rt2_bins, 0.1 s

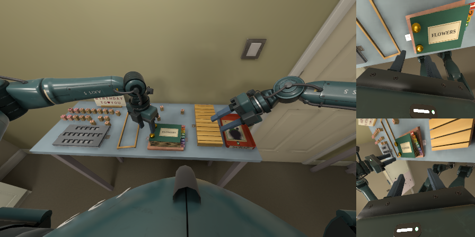R 409 -134 1045, 0 72 -70, -2 -70 -72, 60. L 432 154 974, 0 0 -100, -42 -91 0, 50. Base. Head 3 46. Camera 110 4 1371, 70 4 -72, 5 -100 0

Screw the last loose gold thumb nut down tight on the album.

0 128 128 128 128 128 128 116 128 140 138 128 128 128 139 128 128 128 128 128
